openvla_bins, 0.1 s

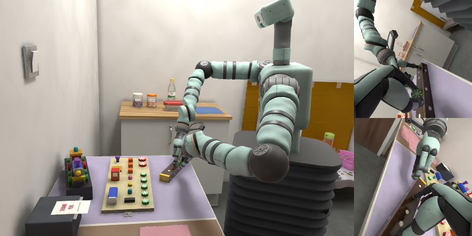R 8 174 1152, -5 96 27, -38 23 -90, 59, tips 13 -11 103, 13 85 105, 6 36 62. L 21 176 1059, -36 78 50, -4 53 -85, 10, tips 12 -24 104, 13 -54 105, 5 -38 54. Base. Camera 517, 5 -96 -27

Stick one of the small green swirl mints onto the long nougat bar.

128 128 128 128 128 128 139 128 128 128 128 128 128 128 128 128 135 130 135 124 132 141 0 128 128 128 128 128 128 128 128 128 128 128 128
